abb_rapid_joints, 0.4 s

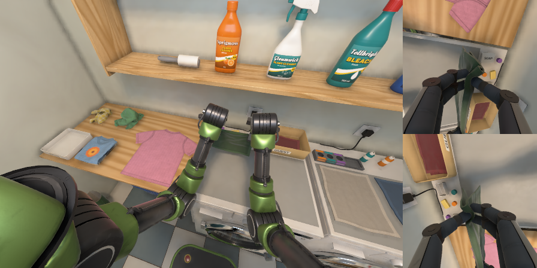R joints -18 28 114 -18 -88 -166, 640 -84 230, 27 0 -96, -96 7 -27, 0, tips 0 -6 141, 12 9 144, -12 8 144. L joints -18 28 114 -18 -89 -166, 638 86 230, 27 0 -96, 96 7 27, 1, tips 0 8 141, 12 -11 145, -12 -9 145. Torso joints 600. Base. Camera 112 21 757, 66 19 -73, 27 -96 0
T_ROB_R: MoveAbsJ [-18.3,28.3,114.0,-17.6,-88.5,-165.7], vmax, fine, tool0;
T_ROB_R: g_MoveTo 0.0;
T_ROB_R: Set_thumb [0.0,-6.1,141.0];
T_ROB_R: Set_index [11.5,8.6,144.3];
T_ROB_R: Set_middle [-11.5,8.1,144.0];
T_ROB_L: MoveAbsJ [-18.2,28.0,114.4,-17.6,-88.7,-165.7], vmax, fine, tool0;
T_ROB_L: g_MoveTo 1.0;
T_ROB_L: Set_thumb [0.0,8.3,141.4];
T_ROB_L: Set_index [11.5,-10.6,144.6];
T_ROB_L: Set_middle [-11.5,-9.0,144.6];
Set_torso [600.4];
Set_base [0.0,0.0,0.0];

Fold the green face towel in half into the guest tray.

T_ROB_R: MoveAbsJ [-18.3,28.4,114.2,-18.1,-86.4,-165.6], vmax, fine, tool0;
T_ROB_R: Set_thumb [0.0,15.5,127.6];
T_ROB_R: Set_index [11.5,-12.0,133.8];
T_ROB_R: Set_middle [-11.5,-11.0,134.1];
T_ROB_L: MoveAbsJ [-18.1,28.3,114.4,-17.5,-86.4,-166.1], vmax, fine, tool0;
T_ROB_L: g_MoveTo 0.0;
T_ROB_L: Set_thumb [0.0,-14.4,127.9];
T_ROB_L: Set_index [11.5,10.7,133.8];
T_ROB_L: Set_middle [-11.5,11.2,134.4];
Set_base [0.0,0.1,0.0];
